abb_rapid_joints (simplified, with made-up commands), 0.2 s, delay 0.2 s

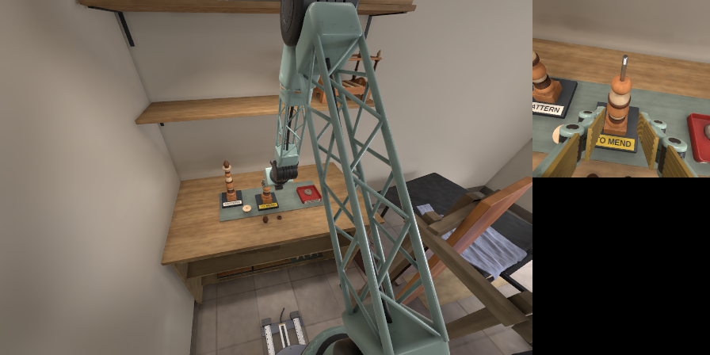R joints 1 43 130 0 -33 0, 828 -9 249, 65 0 -76, -1 -100 0, 52. Torso joints 334. Base. Camera 64 191 934, 76 -17 -63, -22 -98 0
MoveAbsJ [0.7,42.9,129.7,-0.4,-32.9,0.4], v10, fine, tool0;
g_MoveTo 52.4;
Set_torso [333.7];
Set_base [0.0,0.0,0.0];

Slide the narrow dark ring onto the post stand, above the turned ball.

MoveAbsJ [2.9,50.1,134.8,-0.3,-44.9,0.1], v300, fine, tool0;
Set_base [0.1,0.0,0.0];
